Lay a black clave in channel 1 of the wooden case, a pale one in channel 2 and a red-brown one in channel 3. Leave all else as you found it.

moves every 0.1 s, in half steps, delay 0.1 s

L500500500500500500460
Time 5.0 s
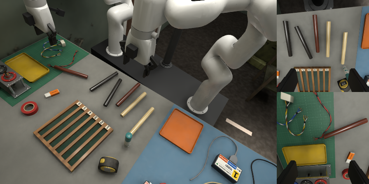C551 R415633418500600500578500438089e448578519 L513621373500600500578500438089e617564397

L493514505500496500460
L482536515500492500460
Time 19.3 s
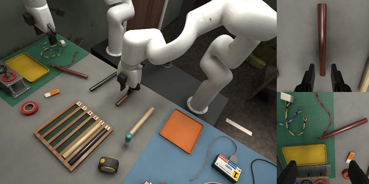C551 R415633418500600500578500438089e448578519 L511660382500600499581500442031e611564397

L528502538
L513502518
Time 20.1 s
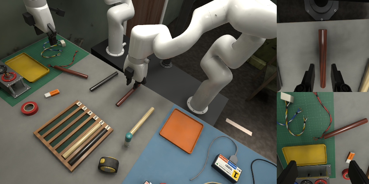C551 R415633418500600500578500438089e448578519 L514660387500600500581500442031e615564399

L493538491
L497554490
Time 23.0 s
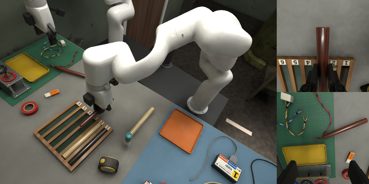C551 R415633418500600500578500438089e448578519 L477658344501600500580500440019e576578380

L431506415500502502500
L434514427
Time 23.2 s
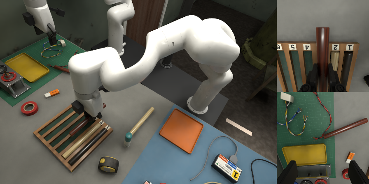C551 R415633418500600500578500438089e448578519 L470659335501600501580500439019e568585375

L449524445
L471530470
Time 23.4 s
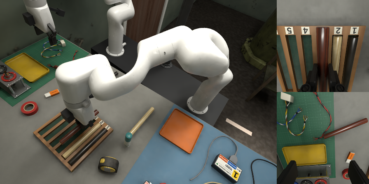C551 R414633418500600500578500438089e448578519 L465662329501600501579500439019e562593371

L490524489
L498510498
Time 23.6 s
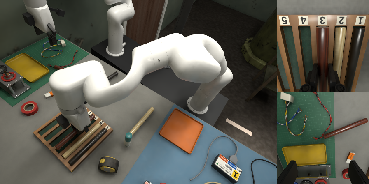C551 R415633418500600500578500438089e448578519 L463664328500600501579500439019e561595370

hold
hold
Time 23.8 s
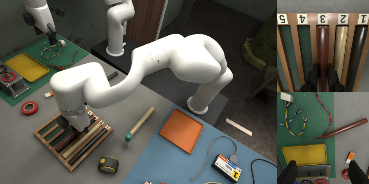C551 R415633418500600500578500438089e448578519 L463665328500600500579500439019e561595370

hold
hold
L500508500
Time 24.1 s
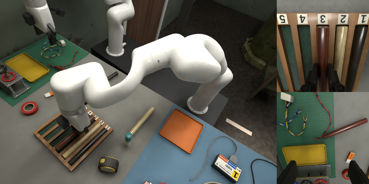C551 R414633418500600500578500438089e448578519 L463665328500600500579500439019e561595370

L500516500
L500522500
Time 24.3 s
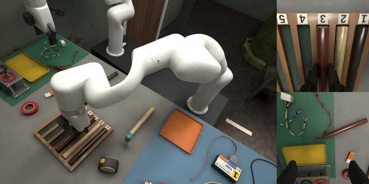C551 R415633418500600500578500438089e448578519 L463666328500600500579500439019e561595370

L500520500
L500514500
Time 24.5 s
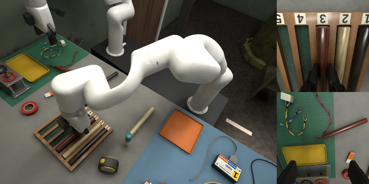C551 R415633418500600500578500438089e448578519 L463668328500600500579500439019e561595370

L500510500
hold
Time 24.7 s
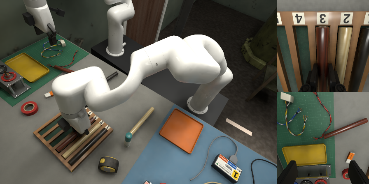C551 R415633418500600500578500438089e448578519 L463670328500600501579500439019e561595370

hold
hold
L500500500500500500512
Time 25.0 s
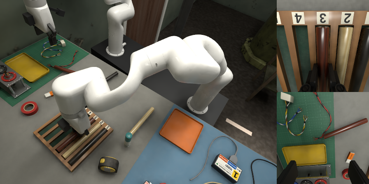C551 R415633418500600500578500438089e448578519 L463670328500600500579500439019e561595370

hold
hold
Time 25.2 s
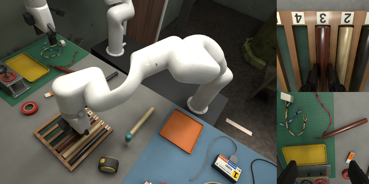C551 R415633418500600500578500438089e448578519 L463670328500600500579500439023e561595370

hold
L500488500
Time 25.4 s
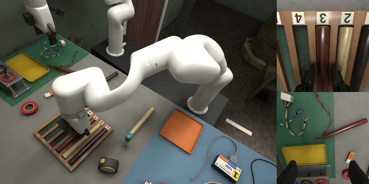C551 R415633418500600500578500438089e448578519 L463670328500600500579500439031e561595370

L500464500
L505436509
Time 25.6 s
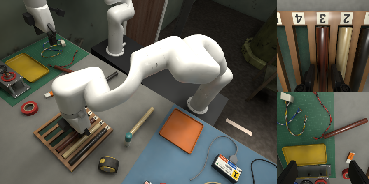C551 R415633418500600500578500438089e448578519 L463668328500600501579500439031e561595370

L518418524
L533416542
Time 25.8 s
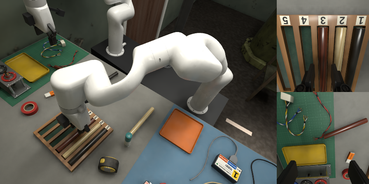C551 R415633418500600500578500438089e448578519 L465659330500600500579501439031e563591371

L540420553
L540432553
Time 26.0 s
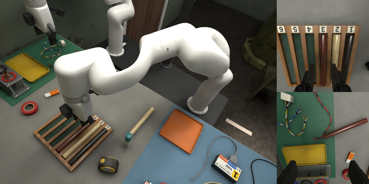C551 R415633418500600500578500438089e448578519 L469650335499600500579501439031e568585375

L535446543
L525466529
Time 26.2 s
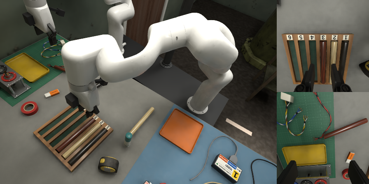C551 R415633418500600500578500438089e448578519 L472644340499600500579501439031e573580377

L512486514
hold
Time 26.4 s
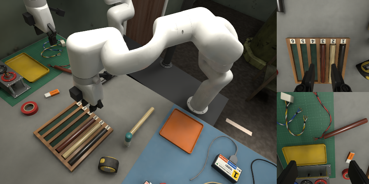C551 R415633418500600500578500438089e448578519 L474642341500600500579500439031e574579378

hold
hold
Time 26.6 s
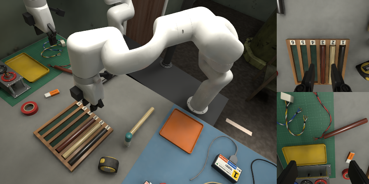C551 R415633418500600500578500438089e448578519 L474642342500600500579500439031e574579378

hold
hold
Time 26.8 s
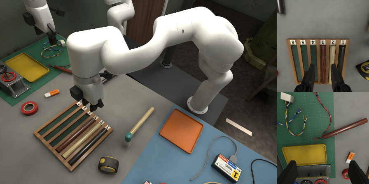C551 R415633418500600500578500438089e448578519 L474642342500600501579500439031e574579378

hold
hold
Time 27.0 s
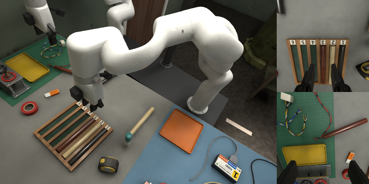C551 R415633418500600500578500438089e448578519 L474642342500600501579500439031e574579378

hold
hold
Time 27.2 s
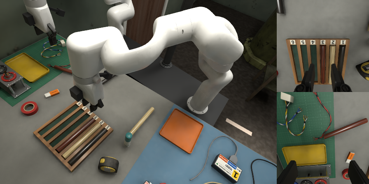C551 R415633418500600500578500438089e448578519 L474642341500600501579500439031e574579378

hold
hold
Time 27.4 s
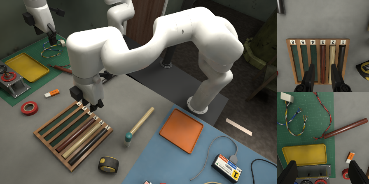C551 R415633418500600500578500438089e448578519 L474642341500600501579500439031e574579378

done
